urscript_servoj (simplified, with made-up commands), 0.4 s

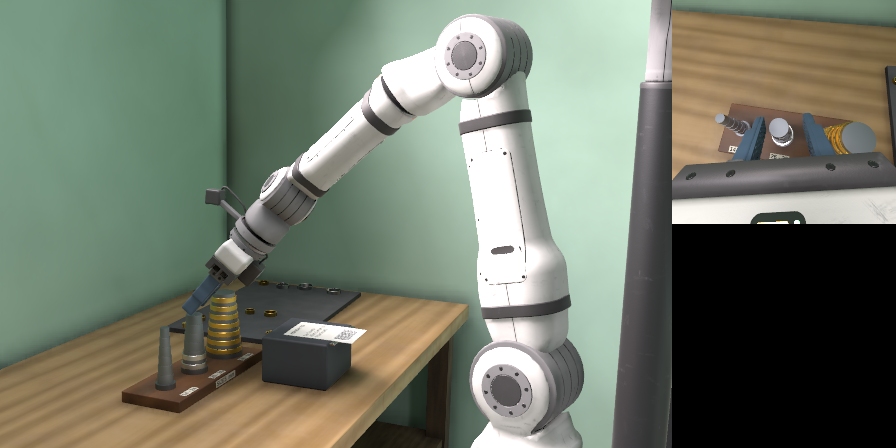R joints 15 6 123 52 23 108, 579 -72 129, 63 14 -76, 23 -97 0, 44. Torso joints 359. Base. Camera -77 1003 465, 36 -92 -17, -93 -37 2
servoj([0.2691, 0.1106, 2.1391, 0.9107, 0.3977, 1.8771])
rq_move(152)
set_torso([0.359])
set_base([0.000, 0.000, 0.0000])

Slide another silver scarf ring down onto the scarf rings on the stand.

servoj([0.4411, 0.1396, 1.9760, 0.7845, 0.5767, 1.9252])
